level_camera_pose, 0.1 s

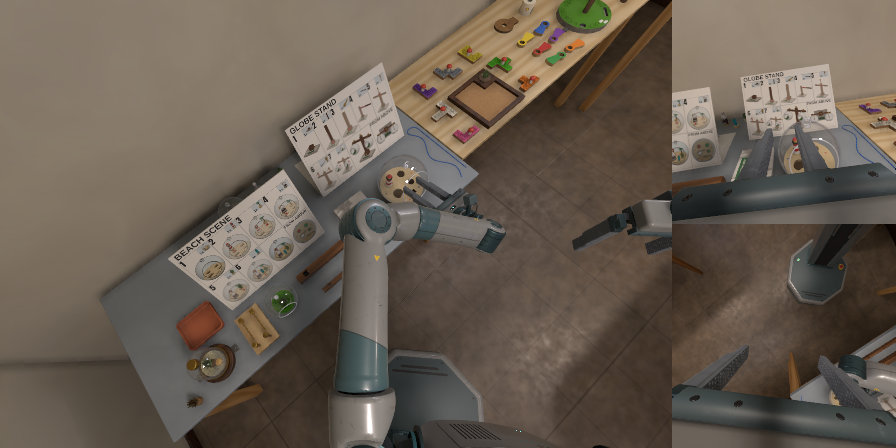R 511 670 198, 0 100 0, -100 0 8, 128. L 156 872 461, -59 31 74, 78 0 62, 40. Base. Camera 1898, -8 93 37, 100 9 0
R628668300500600500400500508128 L539718365441531574578500562040 B500500500

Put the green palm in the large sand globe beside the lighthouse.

L521714363444528578581500558040
